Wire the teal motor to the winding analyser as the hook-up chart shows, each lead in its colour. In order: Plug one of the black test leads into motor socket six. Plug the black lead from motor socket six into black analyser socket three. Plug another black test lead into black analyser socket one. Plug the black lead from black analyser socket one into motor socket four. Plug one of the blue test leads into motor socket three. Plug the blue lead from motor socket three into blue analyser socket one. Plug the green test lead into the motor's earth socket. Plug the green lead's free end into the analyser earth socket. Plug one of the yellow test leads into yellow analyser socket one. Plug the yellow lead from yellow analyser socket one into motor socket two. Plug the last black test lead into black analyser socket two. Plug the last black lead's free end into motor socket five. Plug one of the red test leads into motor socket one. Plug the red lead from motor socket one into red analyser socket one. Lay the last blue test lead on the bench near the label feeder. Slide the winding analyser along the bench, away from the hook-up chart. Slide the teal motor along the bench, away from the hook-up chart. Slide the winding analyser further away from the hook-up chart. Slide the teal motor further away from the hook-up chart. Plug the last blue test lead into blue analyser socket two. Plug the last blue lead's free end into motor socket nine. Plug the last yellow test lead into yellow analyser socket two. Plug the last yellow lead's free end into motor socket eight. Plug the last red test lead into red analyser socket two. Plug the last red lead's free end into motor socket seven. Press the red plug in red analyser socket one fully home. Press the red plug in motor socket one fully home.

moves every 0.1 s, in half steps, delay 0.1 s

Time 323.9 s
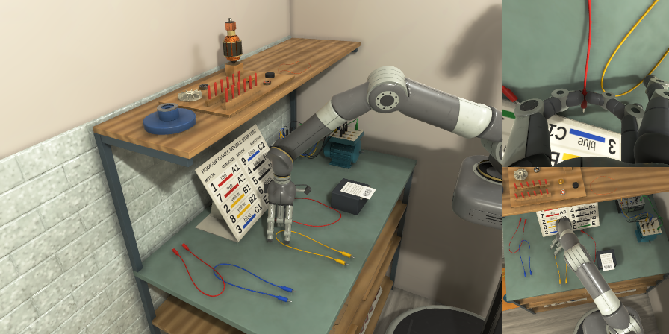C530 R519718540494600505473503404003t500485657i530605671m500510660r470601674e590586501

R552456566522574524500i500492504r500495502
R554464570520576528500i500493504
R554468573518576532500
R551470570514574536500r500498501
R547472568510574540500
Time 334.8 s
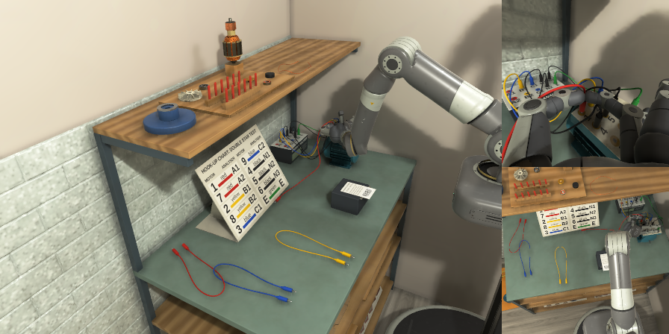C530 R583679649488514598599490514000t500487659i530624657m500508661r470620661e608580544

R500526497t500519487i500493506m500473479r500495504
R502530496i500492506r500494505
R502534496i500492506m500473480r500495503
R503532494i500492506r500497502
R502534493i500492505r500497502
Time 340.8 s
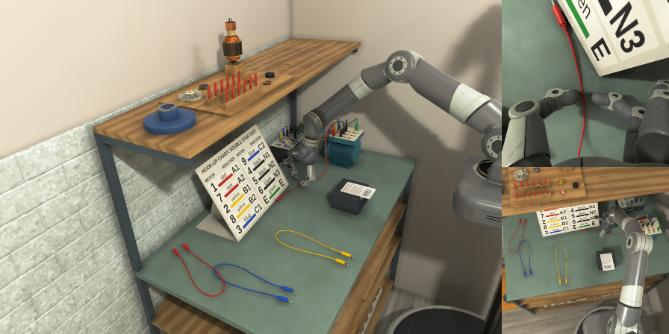C530 R539723603475596493458496591021t500477658i530622659m500521660r470625657e622594568

R499522496
R500516497500502500500
R499510499
R500504500
hold
Rt500500501
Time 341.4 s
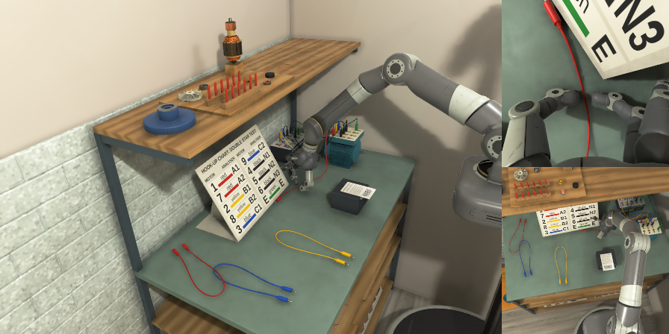C530 R538727603474596494461495592020t500477657i530622659m500521660r470625657e620595568

Rt500503501i500502498m500495500
Rt500504501
Rm500495500
Rt500503501i500503497m500495500
Rt500503501m500495500
Rm500495500
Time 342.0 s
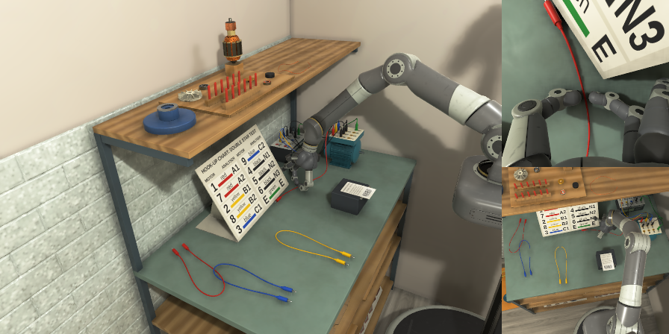C530 R539727603474596494461495592010t500482658i530621660m500515660r470625657e620595568

Rt500504500m500495500
Rt500504500m500495500
Rt500504500m500496500
Rt500504500
hold
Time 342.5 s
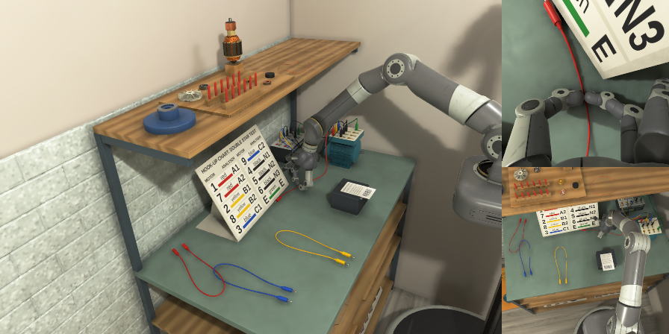C530 R538727603474596494461495592000t500486658i530621661m500508660r470625657e620595568

Rt500504500
Rt500504500m500495499
Rt500504500
Rt500501500m500498499
Rt500506496i500502498m500489493r500497502
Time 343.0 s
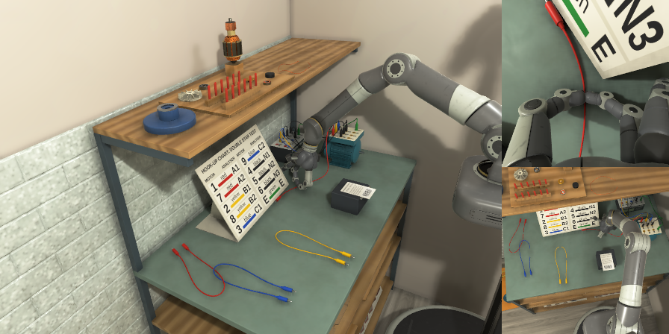C530 R539726603474596494461495592000t500489658i530621661m500507661r470625657e620595568

Rt500512492i500499501m500480486r500494505
Rt500516489i500495504m500473480r500493506
Ri500493505r500492506
Ri500492506r500492506
Ri500492506r500492506
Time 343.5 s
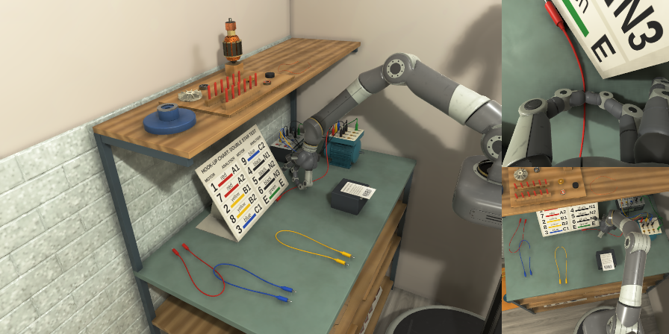C530 R538726603474596495461495592000t500489658i530616665m500507661r470620661e620595568

Rt500517488i500492505r500492506
Ri500495503
R503502497i500498501r500492506
R510496496499504499500i500496502
R521490497499508499500r500492506
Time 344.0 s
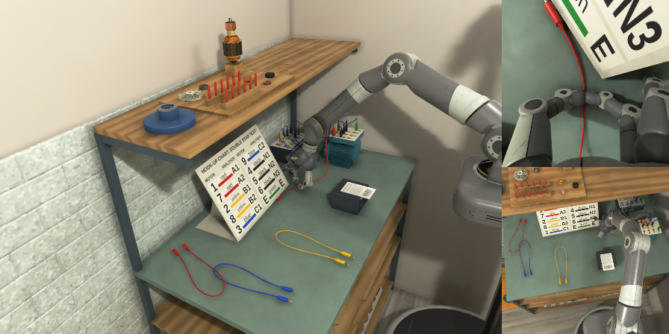C530 R538726603474596495461494592000t500489658i530606671m500507661r470617663e620595568

R540490499497520500500i500495503r500492505
R555496501497530500500i500496502r500492505
R559500500497532500500i500496502r500492505
R561500498499528499500i500498501r500492505
R562502500499524499500i500498501r500492505
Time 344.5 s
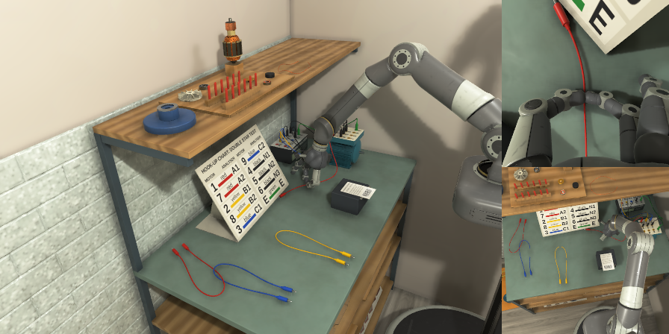C530 R550725603473596500481494598000t500489658i530600674m500507661r470608670e624586566

R562504500497522500500i500498501
R562504500497522500500
R559504500497520500500
R548510499496516498500i500499500
R537514499496512498500r500496502
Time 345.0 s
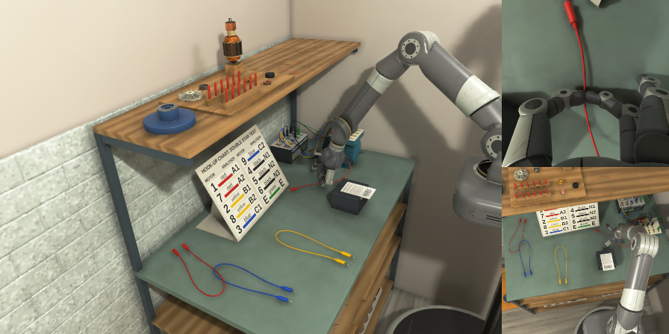C530 R568724603474596507503493600000t500489658i530598676m500507661r470605672e631576564

R520514498i500499500
Ri500498501
Rr500493504
hold
hold
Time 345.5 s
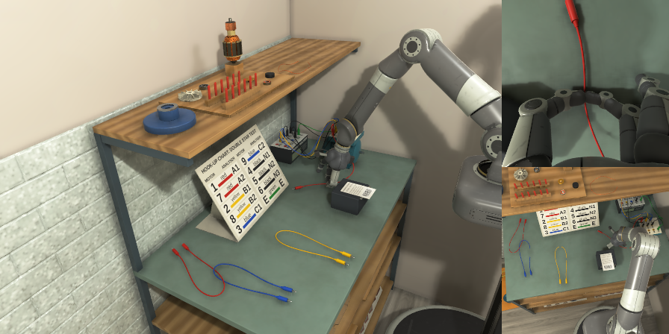C530 R571725603475596509506492600000t500489658i530595676m500507661r470607670e630576563

Rr500494503
Rt500510492i500508496m500482486r500499500
Rt500497498i500520488m500499495r500506496
Rt500488501i500521487m500512499r500510493
Rt500487502i500516489m500514500r500512492
Rt500489501i500513490m500514502r500511491
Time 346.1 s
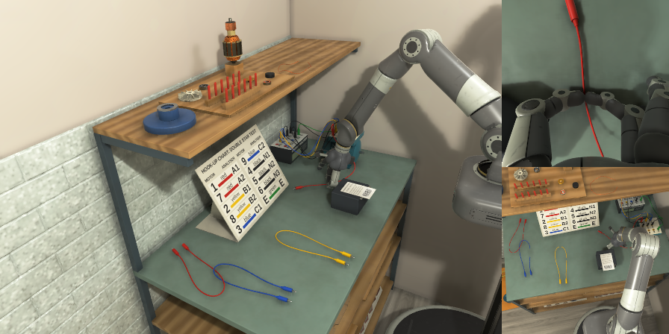C530 R571726603475597508506494600010t500482658i530615665m500515659r470617664e631577564

Rt500495500i500510492m500506501r500509492
hold
R499498499
R499486499r500505495
R499468501
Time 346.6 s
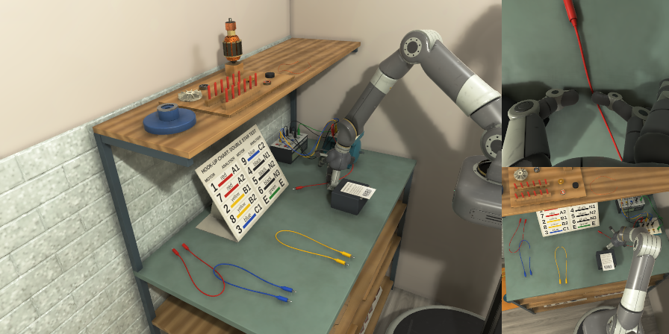C530 R571725603475597507507495600021t500477658i530624657m500521660r470620661e632576564

R500446500
R500436500r500505496
R501456499
R500486500
hold
